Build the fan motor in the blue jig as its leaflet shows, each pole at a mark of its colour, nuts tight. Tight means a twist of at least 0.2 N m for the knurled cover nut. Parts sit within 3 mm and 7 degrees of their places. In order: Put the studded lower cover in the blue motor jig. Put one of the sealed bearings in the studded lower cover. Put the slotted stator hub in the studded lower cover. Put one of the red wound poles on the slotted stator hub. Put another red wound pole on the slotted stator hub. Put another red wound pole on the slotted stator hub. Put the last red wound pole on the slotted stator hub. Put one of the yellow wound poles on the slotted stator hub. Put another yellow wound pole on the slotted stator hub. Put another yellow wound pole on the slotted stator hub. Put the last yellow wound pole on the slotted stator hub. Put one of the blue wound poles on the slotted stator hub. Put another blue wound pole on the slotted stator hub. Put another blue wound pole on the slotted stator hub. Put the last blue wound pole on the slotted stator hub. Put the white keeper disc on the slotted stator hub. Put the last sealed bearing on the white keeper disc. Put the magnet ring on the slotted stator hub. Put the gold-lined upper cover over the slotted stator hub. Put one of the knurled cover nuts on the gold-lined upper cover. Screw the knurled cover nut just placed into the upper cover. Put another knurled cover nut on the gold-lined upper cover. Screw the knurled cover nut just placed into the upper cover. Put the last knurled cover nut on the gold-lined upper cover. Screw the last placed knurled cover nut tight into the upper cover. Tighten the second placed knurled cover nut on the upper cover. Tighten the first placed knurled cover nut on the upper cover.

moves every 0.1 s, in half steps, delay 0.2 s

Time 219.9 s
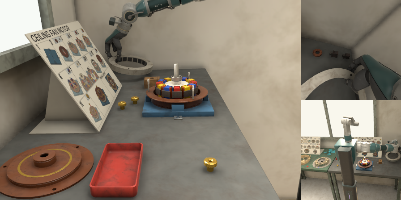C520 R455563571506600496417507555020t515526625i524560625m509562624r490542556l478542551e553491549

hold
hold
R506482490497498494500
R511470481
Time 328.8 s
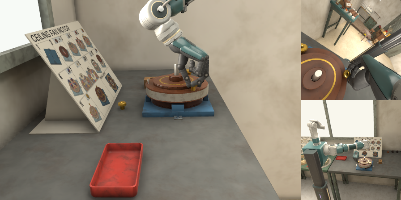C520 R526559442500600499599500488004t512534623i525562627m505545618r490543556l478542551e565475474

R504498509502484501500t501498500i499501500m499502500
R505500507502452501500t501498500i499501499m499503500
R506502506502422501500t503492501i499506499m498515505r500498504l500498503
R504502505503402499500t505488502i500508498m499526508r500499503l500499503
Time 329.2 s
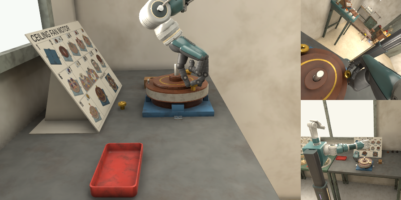C520 R526558443500600499600500491009t509532623i524566627m504545617r490543556l478542551e565475475

R506500506503396499500t504492502i500507498m502533510r500498507l501498506e484492491
R511500509503404499500t502497501i501504498m503535510l500500504e495488497
R514500512503428499500i501500499m504541510r500500504l500500503
R512500516504462498500t501501500i501497499m507545509r500500502l500500502
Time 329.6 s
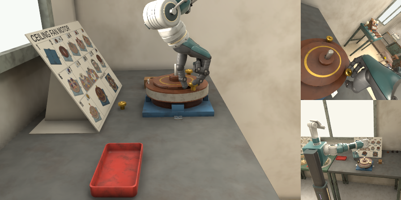C520 R525559442499600499581502559027t514521624i523576625m505550616r490541561l478540555e561473472

Ri500494500m508547509r500500502
R509502521i499493500m508548509
Ri499492500m509549509r500500502l501500501
Rt500507500i499500500m502518511l501499502
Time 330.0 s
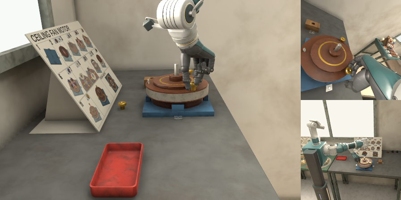C520 R526559441499600499564501577027t515522625i525577625m506550617r490541565l478540558e561472472

Ri499501500m500511509
R508502526t500507500m500509509
Rt500506500m501508508
Rt500505500m501509509
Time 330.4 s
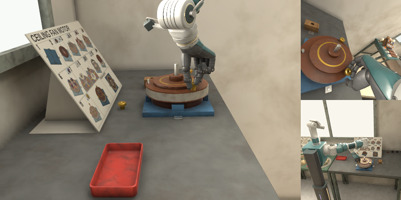C520 R526559442500600499564501577018t515528625i524577625m505545617r490541566l479539560e561472473

Rt500505499m501509509
Rt500506498i500498500m501513508l500500499
Rt501518494i500492499m501509505r500500497l500500498
Rt503528489i499486498m500504503l500500497
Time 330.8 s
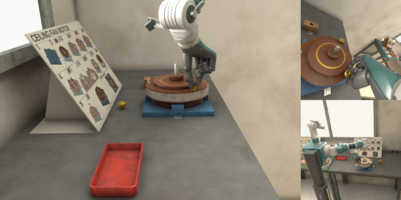C520 R527559443500600499564501577013t515531625i523578625m505539617r490541566l479539560e562472473

R499500509t503531486i499487497m500502502r500500497l501500497
Rt503532487i499490498m500500502r500500497
Rm500499501r500500497l501501497
Ri499491498m500499501r500500497
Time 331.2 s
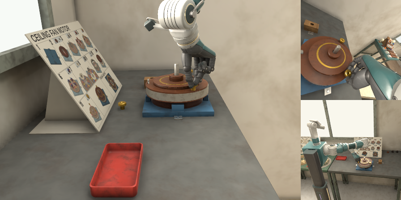C520 R527559443500600499564500577005t515534624i523568624m505540617r490541563l479539556e561472473

Rt504531486m500499501r500500497l500500498
Rl500500498
Rr500501497l500500498
hold
hold
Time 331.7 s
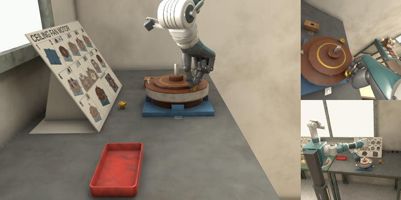C520 R526558443500600499564501577005t515534624i523568624m505539618r490540559l479540553e561472473

R502502508502506501500m500499500r499501498l500501499
R502502508502522501500
R504502509503538499500
R504502509503548499500
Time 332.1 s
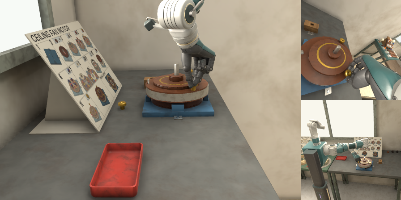C520 R526558443500600499566501575004t515534624i523568624m505539618r490542557l479540552e562473473

R504502509503554499500r500501500l500501499
R507502508503558499500
R507502508503550499500
Rt505529487
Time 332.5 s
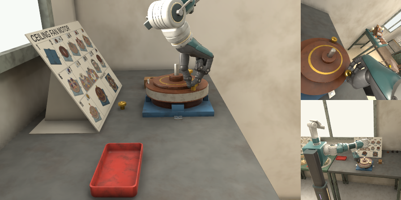C520 R526558443500600499585501552003t515535624i523568624m505539618r490542556l478541551e561474473

R508502509501510498500m500499500
hold
hold
R503498499500500500500
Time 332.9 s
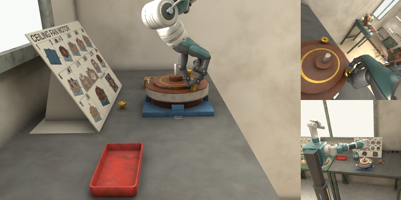C520 R526558443499600499595501533003t514536624i524568624m505539618r490543556l478542550e562474473

hold
Ri498490497
Rt505529487i498487497m500496499
R502498497500500500500
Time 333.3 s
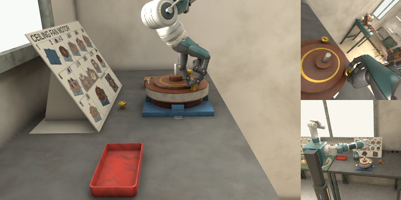C520 R525558443499600498594501533003t515537624i524569624m505540619r490543556l478542550e562474473

hold
Ri497485496
Rt505527488i497484496m499496498
hold
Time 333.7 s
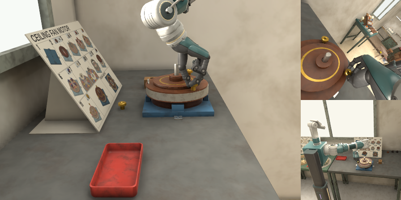C520 R525558443499600498594501533002t515538624i525570625m505540620r490543556l478542550e562474473

R502498497t506526488m498497498
Rt506528487m498496498
Ri497483495
Rm498497498
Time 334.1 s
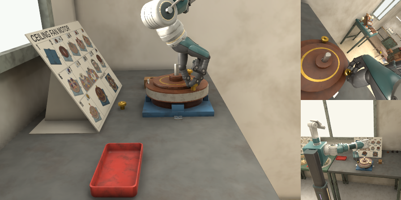C520 R525558443499600498594501533002t516538624i525570625m505540620r490543556l478542550e561475473

R503500499t504518492i497489497m498498498
R508502507503502499500t502502499i499497500m498501500
R512502511504504500500t502497499i500501500m499503500
R510502510t502497499i500502500m499505501
Rt502498499i500504500
Rt502499499i500504500m500506502
Rt501494500i500507500m501512504r500499502l500499501
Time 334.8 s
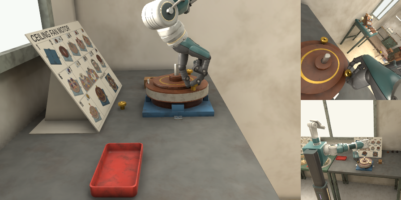C520 R526559443499600500595501532008t516532624i525571625m505540618r490543556l478542550e562475473

Rt500488501i500511501m503530507r500498504l501498505
Rt499487501i499510500m502540507r500499503l500499504
Rt499493501i499505500m505542508r500499506l501498504
Ri499499499m505544507l501499504
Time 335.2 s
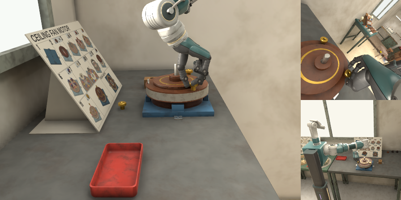C520 R526559443499600499595501532019t517527624i525579625m505543616r490542558l478541552e562475473

Rt500501500i500497500m505540507r500499505l501499504
Rt499502500i500496500m501509502r500500502
Ri500496500m497487501r500500502
Ri500495500m496481501l500500501
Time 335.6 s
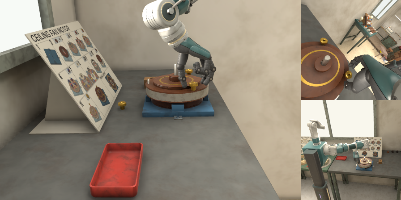C520 R527559445499600500595501531052t516520624i524582625m510592624r490540564l479539558e563475474

Ri500495500
Ri500495500m499494500
Ri500496500
R500494500500498500500t500499500i500499500m500501500
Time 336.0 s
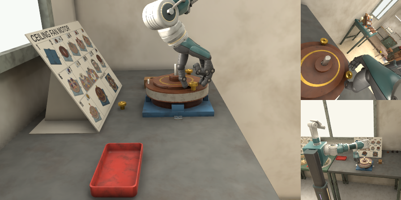C520 R526559444499600500595500532040t515521625i524577625m506575626r490541566l478539559e562475473

R490480501500492500500m500501500
R475468504500484500500
R451470509500470500500
R428482516500454500500
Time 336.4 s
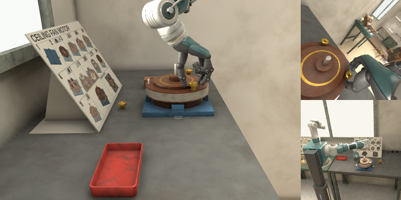C520 R525556445499600500594501535039t515520625i524574625m506574626r490541566l478539559e562473473

R405498521500440500500
R390508527502430501500
R385514528502426501500e444494456
R387518527502426501500e450496458
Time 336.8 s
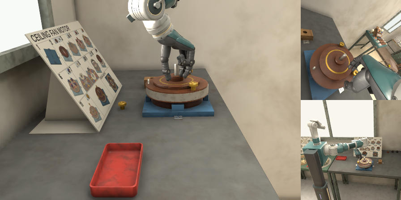C520 R508554449500600499576500565039t515520625i524574625m506574626r490541566l478539559e552473467

R398528525501434503500e459506463
R414542522501444503500e470522469
R425558519501450503500
R435564516501456503500
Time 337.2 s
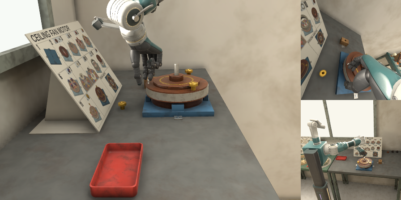C520 R486559455501600500536500593039t515520625i524574625m506574626r490541566l478539559e543474459

R452554512501468503500
R468536507501478503500
R487518502
R498506499502496501500
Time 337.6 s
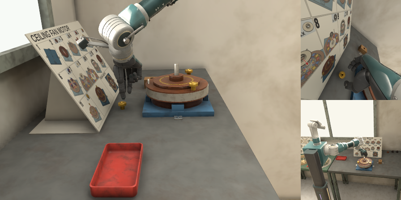C520 R474570458501600500511500599039t515520625i524574625m506574626r490541566l478539559e540479454

hold
hold
R504510498t500504500i500497500m500496500
R504520498t500505500i500496500m500495500
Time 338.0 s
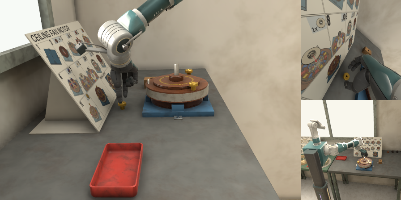C520 R472572459500600500506500600039t515520625i524574625m506574626r490541566l478539559e539480453

R504524498t500505500i500496500m500495500
R502520497t500505500i500496500m500494500
R502512497t500505500i500496500m500495500
Rt500504500i500496500m500494500
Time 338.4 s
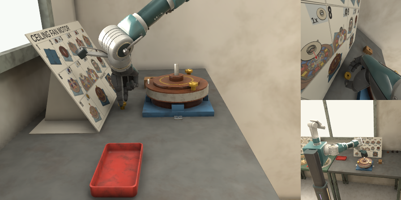C520 R472576459500600500506500600030t515525625i524570625m506569626r490541566l478539559e538483451

Rt500505500i500496500m500494500
Rt500499500i500496501m500499500
Ri500496500
R503496499500502500500t500500499i500495500
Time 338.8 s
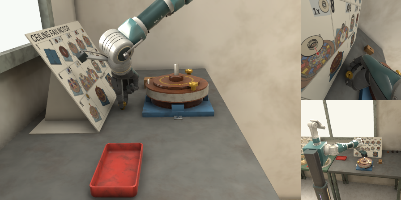C520 R472577458500600500506500600021t515528625i524565625m506563626r490541566l478539559e538484451

R511482502500504500500i500493499
R520462505499508502500i500496500
R536438509499512502500t500507499i499499500m500496499e522454534
R548418514500516500500t501510498i499499499m500494498r500500497l501501498e531448543
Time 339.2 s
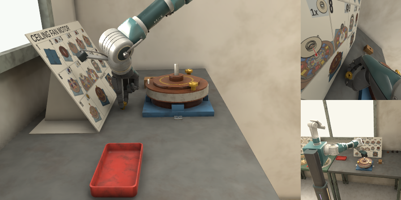C520 R473575459500600500508500600019t515527624i524559625m506564626r490541566l478539559e540481453

R553410517500518500500t501512497i499497498m500493497e541450549
R557414517501520498500t500501501i500495500m500497500r500500501l500500501e545460547
R551424516501518498500t499498502i501498501m500498501e539466536
R546448513499516497500t499498502i501498501m500498502e532472528
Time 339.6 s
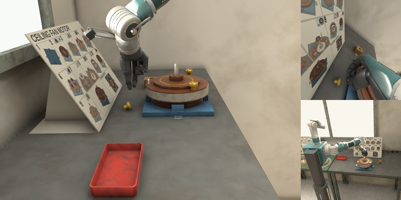C520 R481561462499600500517500598007t516536622i523557624m506559624r490541564l479539558e546473461

R541478512498514499500t500503501i500496500m500496501e529490521
R539500513500514500500t500505500i500496500m500495500e519500515
R526510508t500505500m500495500e508504507
R509510501t500506500i500498500e500506500
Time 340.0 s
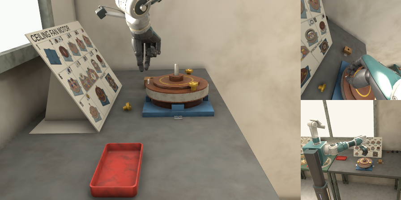C520 R492550465499600500530501595003t515536625i524553626m506555626r490541566l478539560e555467469

R502506497t500503499i499498499m500498499
Rt501510496i498494498m500495497r500500498l501500498
Rt501516494i498492497m499492496r500500497l501500497
Rt501508497i499496498m499496498r500500497
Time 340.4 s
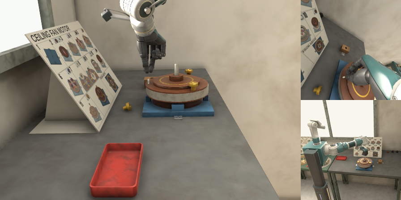C520 R494552466499600500532500595000t515541625i524551626m506551626r490541566l478539560e555468469

Rt500503499i500498499m500499500r500500497l501500497
Rm500499500r500500497
Ri499499500
Rt500498501i500506502m499496497l500500499
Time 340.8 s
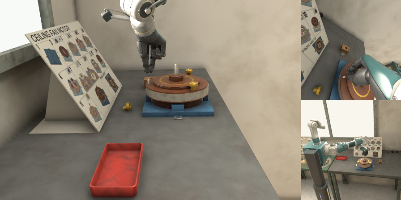C520 R494552466500600500532500595000t515542624i524550625m506550625r490540561l479539556e555468469

Rt499481503i500524504m499489484r500501500
Rt499467503i496542502m499488465r500500502l500500501
Rt498459500i493544498m500496457r500499503l500500502
Rt501466497i492532495m501504468r500499503
Rt501476496i494516495l500500502
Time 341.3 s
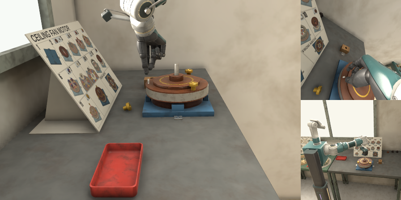C520 R494552466500600500532500595015t514526627i524573629m505539608r490541561l479539555e555468469

Rm501502495r500500502l500500502
Rm500501498
Rl500500502
Rt500508501i500495500
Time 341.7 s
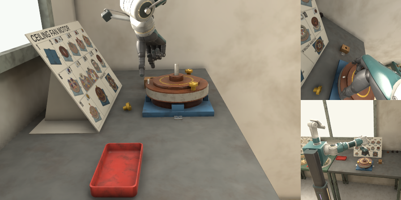C520 R494552466500600500532500595068t515490624i515602625m506543576r490540564l479539558e555468469

R498498496500498500500t500514501i500490500
R493498492500494500500t500515501i500491500
R488498489503488499500t500512500
R483500486503484499500t500512500i500494499
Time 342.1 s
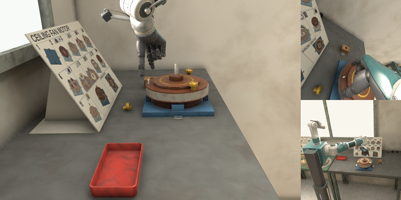C520 R493552466500600500531500595054t515499625i515593627m506543574r490540566l478539560e554468468

R478498483503482499500t500513500i500490500
R473498480502478501500t500512500i500489500
R470498476502476501500t500510500i500488500
R468498475503474499500t500499500i500498500
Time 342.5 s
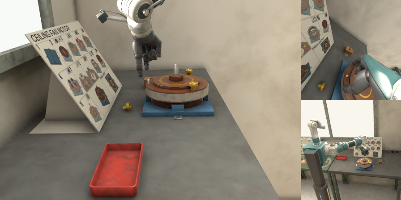C520 R489552463500600502520498598035t515514625i515583626m506543574r490540566l478539560e552467466

R467498474503472499500t501505499i501493499m500500498r500501499l501500499
R466504476504470500500t500501500i500496500m501500500r500501501l501500500
R467512477503472502500i500495499r500501500
R475524479502476501500t500509498i500490498m500500498r500500498l500501498
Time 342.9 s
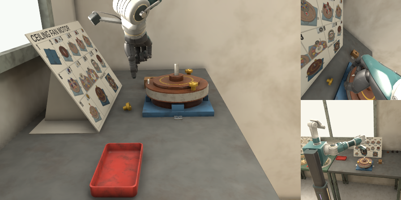C520 R481552458500600503501497600025t515520624i516575625m506544573r490540565l479539559e548468463

R487536486502486501500t500502500i500498500m499500500r499500500l499500500
R498544492502494501500t500507499i500494500m500500499r500500499l500500499
R502544497t500496501i500505501m500500502r500500502l500500501
R504542498
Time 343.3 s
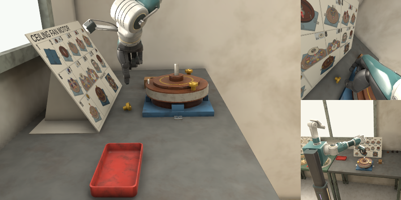C520 R477557455500600505487495599015t515525623i516567624m506543572r490540564l479539558e545470461

R504538498
R504532498
R504526498
R504518498
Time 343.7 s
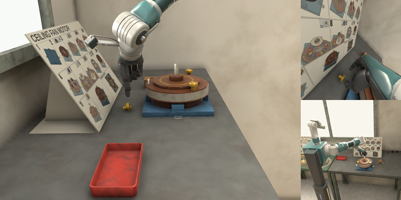C520 R477567455499600505486495599021t515522624i516572625m506543574r490540566l479539559e544475459

R504512498
R503506499
hold
hold
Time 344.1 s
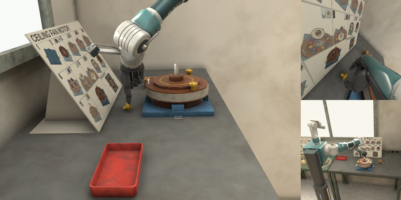C520 R477571455499600505486495599021t515522624i516572625m506543574r490540566l479539559e543477457

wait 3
R501502498499498502500
R503508499
R503512499499498502500
R503510499
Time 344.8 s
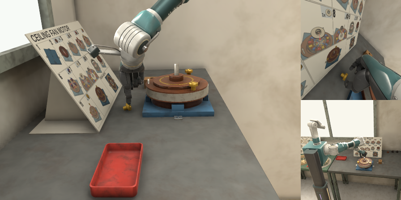C520 R477572455499600505486495599021t515522624i516572625m506543574r490540566l479539559e543477458

R504510498
R504510498
R502510497
R501510498
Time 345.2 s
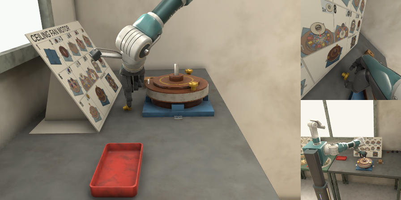C520 R477575455498600504485495599021t515522624i516572625m506543574r490540566l479539559e543479457

R501510498
R503510499
R503510499
hold
